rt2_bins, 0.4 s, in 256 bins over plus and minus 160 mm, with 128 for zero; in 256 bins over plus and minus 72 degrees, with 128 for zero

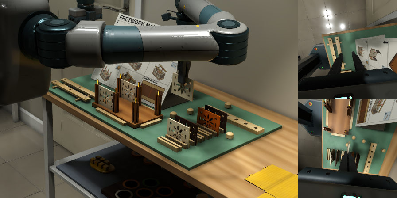R 547 -245 186, 0 0 -100, 100 -1 0, 3. L 518 264 166, 0 0 -100, 100 -1 0, 38. Camera -596 -1293 747, 64 67 -38, 74 -67 5

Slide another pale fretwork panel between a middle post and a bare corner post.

0 119 197 138 128 128 128 255 128 128 128 128 128 128 179
